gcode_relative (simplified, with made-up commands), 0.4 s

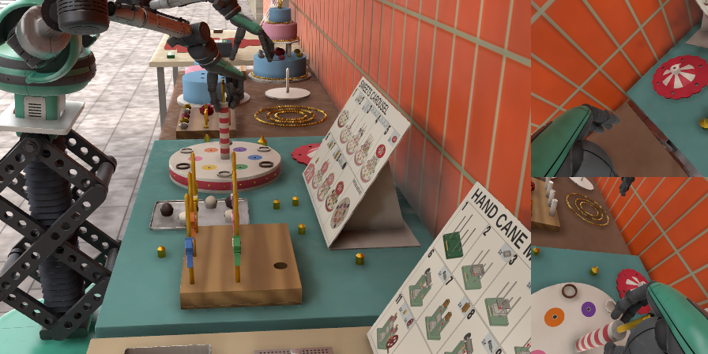R 473 -133 153, 1 -1 -100, 75 66 0, 29, tips 15 25 125, 24 69 126, 6 69 125, -10 41 64, -22 40 58. L 575 219 209, -1 1 -100, -98 20 1, 96, tips 15 12 123, 21 -106 124, 4 -106 125, -13 -107 122, -28 -104 102. Base. Camera 415 -1719 573, 10 93 -37, 99 -11 -1

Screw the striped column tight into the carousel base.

T1 G91 G1 X0.2 Y0.3 Z-0.2 A-0.1 B-0.1 C33.5 S29.6
T1 M100 (ring) 0.0 -1.0 0.6
